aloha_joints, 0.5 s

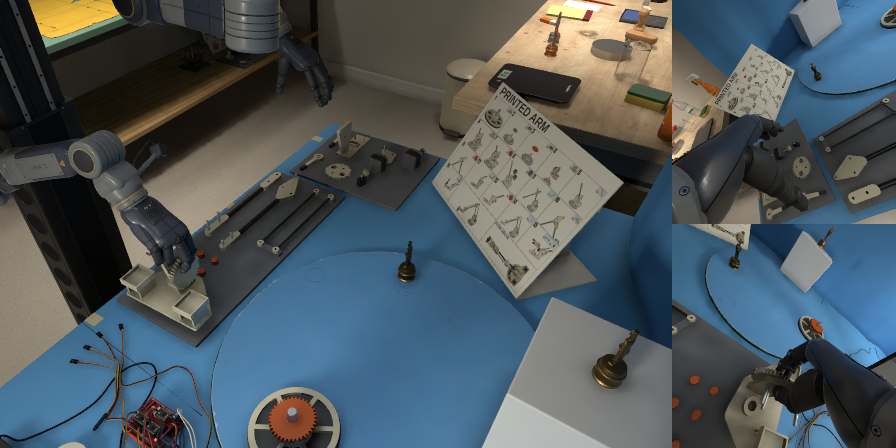R joints 30 -26 -54 124 -32 -71 17, 339 -79 127, 0 0 -100, 100 -4 0, 13, tips 15 32 124, 25 60 125, 7 61 126, -9 40 59, -21 40 53. L joints -4 91 100 127 -53 -102 -122, 316 394 252, 0 0 -100, -100 0 0, 96, tips 15 12 123, 21 -106 124, 4 -106 125, -13 -107 122, -28 -104 102. Torso joints 624. Base. Camera 951 -543 816, -38 66 -65, 87 50 -1
[-0.076, 1.584, 1.748, 2.209, -0.926, -1.774, -2.125, 1.00, 0.015, 0.012, 0.123, 0.021, -0.106, 0.124, 0.004, -0.106, 0.125, -0.013, -0.107, 0.122, -0.028, -0.104, 0.102, 0.524, -0.451, -0.940, 2.165, -0.558, -1.245, 0.293, 0.14, 0.015, 0.032, 0.124, 0.025, 0.060, 0.125, 0.007, 0.061, 0.126, -0.009, 0.040, 0.059, -0.021, 0.040, 0.053, 0.624, 0.000, 0.000, 0.000]

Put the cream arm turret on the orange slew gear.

[-0.074, 1.583, 1.748, 2.210, -0.927, -1.775, -2.128, 1.00, 0.015, 0.012, 0.123, 0.021, -0.106, 0.124, 0.004, -0.106, 0.125, -0.013, -0.107, 0.122, -0.028, -0.104, 0.102, 0.709, 0.115, -1.152, 2.053, -0.193, -1.525, 0.462, 0.00, 0.018, 0.058, 0.113, 0.022, 0.048, 0.121, 0.005, 0.048, 0.119, -0.010, 0.041, 0.057, -0.021, 0.041, 0.052, 0.624, 0.000, 0.000, 0.000]
